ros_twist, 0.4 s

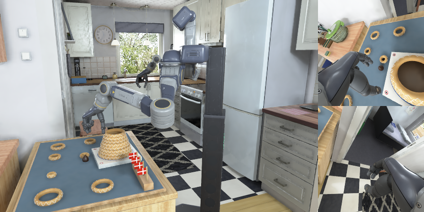R 457 -385 291, 1 0 -100, 98 20 1, 23, tips 15 28 124, 24 66 125, 6 65 125, -10 40 66, -22 39 60. L 424 360 178, -7 1 -100, -99 10 7, 71, tips 15 -4 125, 24 -90 126, 7 -90 126, -10 -40 66, -22 -39 60. Base. Camera -175 1310 547, 27 -94 -22, -96 -28 -1

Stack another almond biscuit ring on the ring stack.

right_twist: {linear: {x: 0.001, y: 0.000, z: 0.000}, angular: {x: 0.00, y: 0.00, z: 0.00}}
right_gripper: {position: 0.023}
right_thumb: {thumb_x: 0.000, thumb_y: 0.000, thumb_z: 0.000}
right_index: {index_x: 0.000, index_y: 0.000, index_z: 0.000}
right_middle: {middle_x: 0.000, middle_y: 0.000, middle_z: 0.000}
right_ring: {ring_x: 0.000, ring_y: 0.000, ring_z: 0.000}
right_little: {little_x: 0.000, little_y: 0.000, little_z: 0.000}
left_twist: {linear: {x: 0.015, y: 0.213, z: -0.075}, angular: {x: -0.02, y: -0.16, z: 0.13}}
left_gripper: {position: 0.096}
left_thumb: {thumb_x: 0.000, thumb_y: 0.018, thumb_z: -0.003}
left_index: {index_x: 0.000, index_y: -0.017, index_z: -0.003}
left_middle: {middle_x: 0.000, middle_y: -0.016, middle_z: 0.002}
left_ring: {ring_x: 0.000, ring_y: 0.000, ring_z: 0.000}
left_little: {little_x: 0.000, little_y: 0.000, little_z: 0.000}
cmd_vel: {linear: {x: 0.000, y: 0.000}, angular: {z: 0.000}}
